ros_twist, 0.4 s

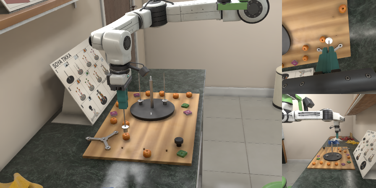R 773 336 990, 0 0 -100, 3 100 0, 3. Base. Camera 475 1347 1494, 20 -89 -41, -98 -20 -6

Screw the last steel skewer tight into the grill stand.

twist: {linear: {x: -0.060, y: -0.217, z: 0.006}, angular: {x: -0.01, y: -0.01, z: 0.89}}
gripper: {position: 0.000}
cmd_vel: {linear: {x: 0.000, y: 0.000}, angular: {z: 0.000}}
